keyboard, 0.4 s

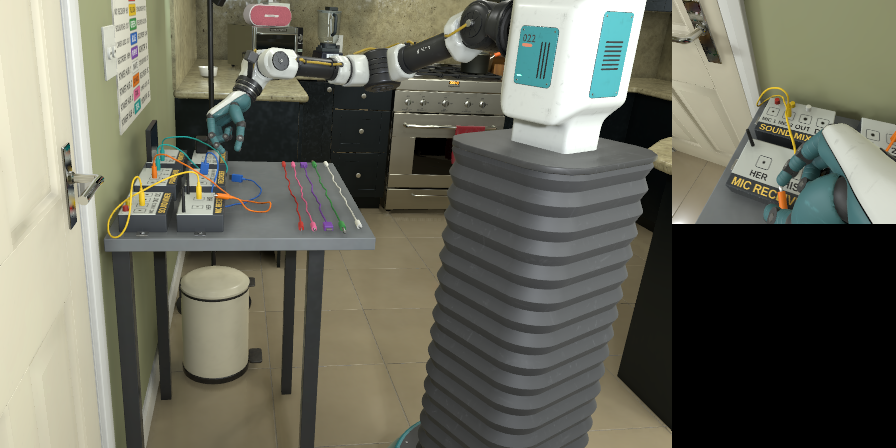R -226 324 1361, 25 81 -54, -97 18 -17, 10, tips 15 29 124, 15 64 125, 6 44 75, -10 40 66, -22 39 60. Base. Camera 1338, 2 34 94, 100 -6 0

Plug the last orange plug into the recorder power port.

> d4 f1 i6 e14 x1
